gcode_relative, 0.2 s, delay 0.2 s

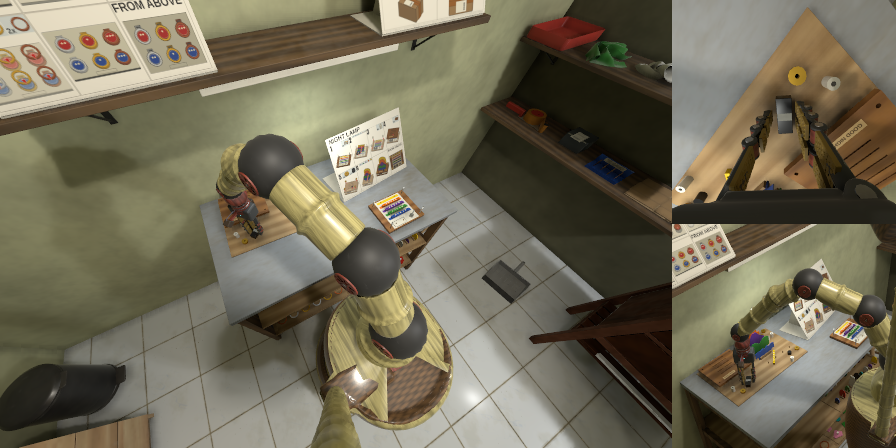R 639 222 36, 1 0 -100, 77 64 1, 36. Base. Camera 40 161 868, 46 -26 -85, -49 -87 1

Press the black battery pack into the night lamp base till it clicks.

G91 G1 X0.0 Y0.0 Z0.0 A0.0 B0.0 C0.0 S0.0
